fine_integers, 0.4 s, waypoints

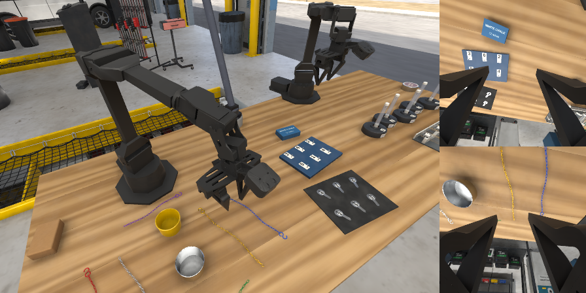R 417 -375 154, 15 -2 -99, 0 100 -2, 43. L 302 182 248, -3 -1 -100, 4 100 -1, 66. Camera 634 -574 566, -61 47 -64, 64 76 -5
41723,-37513,15382,12,29863,-333,4300,30170,18173,24767,-549,-31081,143,6600

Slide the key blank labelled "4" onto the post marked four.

43788,-29154,13067,-43,29378,-314,3914,30172,18174,24769,-551,-31068,165,6600
